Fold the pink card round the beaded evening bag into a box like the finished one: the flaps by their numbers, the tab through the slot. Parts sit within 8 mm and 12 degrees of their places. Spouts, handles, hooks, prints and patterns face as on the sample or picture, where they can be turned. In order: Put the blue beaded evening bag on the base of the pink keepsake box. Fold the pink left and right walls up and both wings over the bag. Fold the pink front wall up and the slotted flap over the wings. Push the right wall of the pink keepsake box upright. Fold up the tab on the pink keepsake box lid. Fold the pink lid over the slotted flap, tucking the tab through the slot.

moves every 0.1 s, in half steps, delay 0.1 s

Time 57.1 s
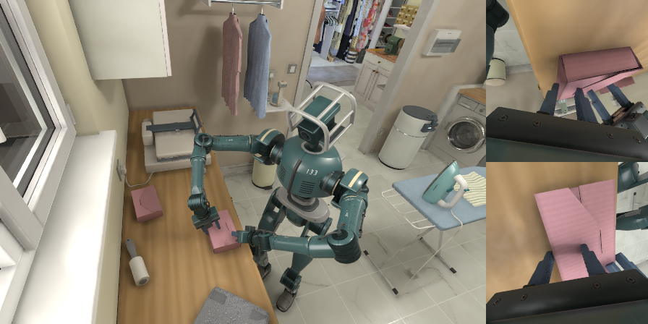C538 R481746433529595510589470533051e463670498 L509744428450563559414460469030e589666364

hold
R496494498 L504498499
R493478500500500500540 L508480497498500497540
R486458515500500500540 L517462485499500498540
R484448536500500500540 L525456474499500498540
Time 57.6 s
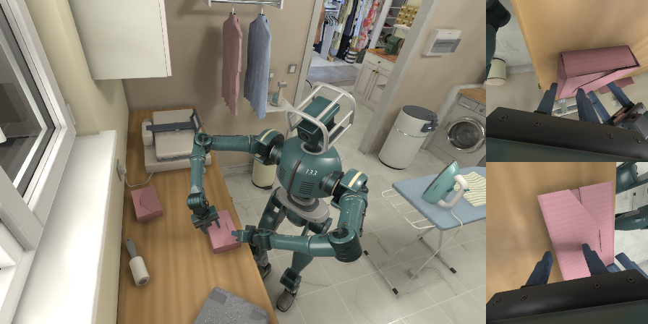C538 R480743433529595511589469533060e463669498 L509742428450564559413461469040e589664364

R483444545500500500540 L528456464499500498540e542462489
R483446547500500500537 L528456464500500500540e547460490
R482446546 L528456464500500500540e550466491
R484448546 L528458464500502500539e548474492
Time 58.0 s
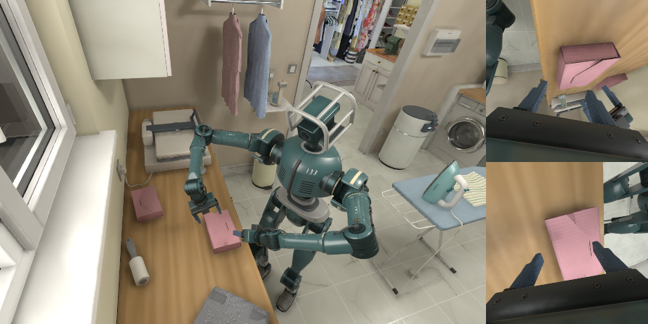C538 R476730443529595510589470533101e463663511 L516731420450564559413461469080e600654362

R483446545 L526456464
R485450543 L524460465500500500500
R491468529 L516476478
hold
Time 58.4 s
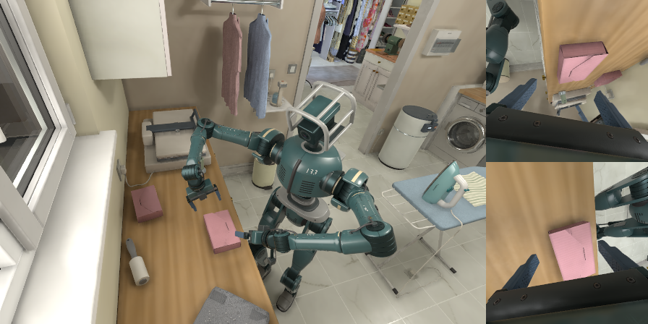C538 R473720451529595510590470533110e464661520 L521723413450564559413461469110e609650361

L500502500
R499502498
hold
hold
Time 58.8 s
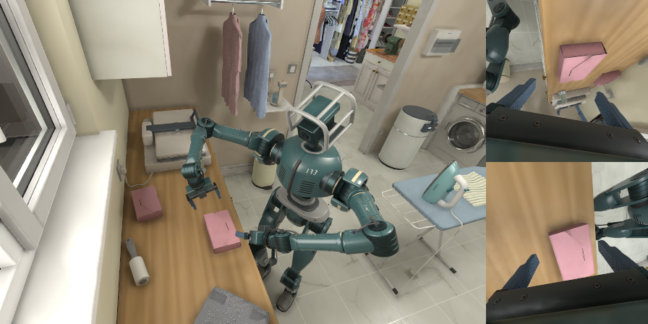C538 R473720451529595510589469533110e464661520 L521723413451564559413461469110e609650361

hold
hold
L500500500
hold
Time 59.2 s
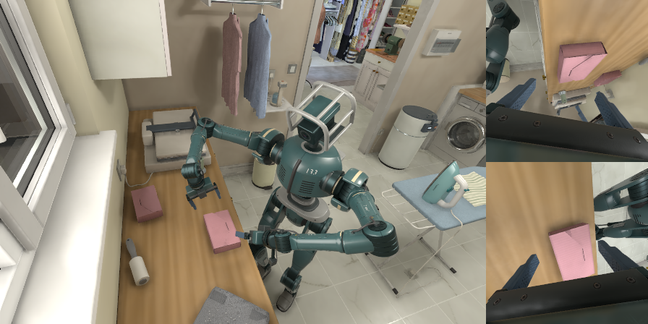C538 R473721451529595511589469533110e464661520 L521723413451564559413461469110e609650361

hold
hold
hold
hold
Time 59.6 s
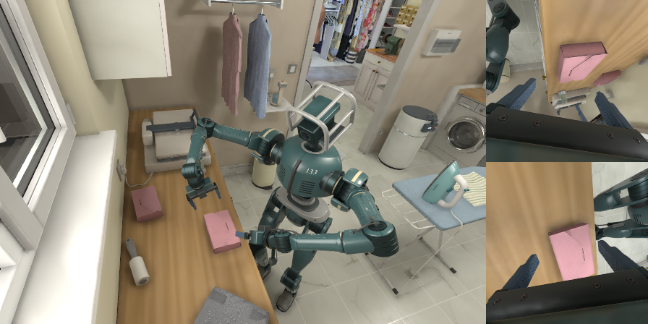C538 R473721451529595511589469533110e464661520 L521723413451564559413461469110e609650361

done
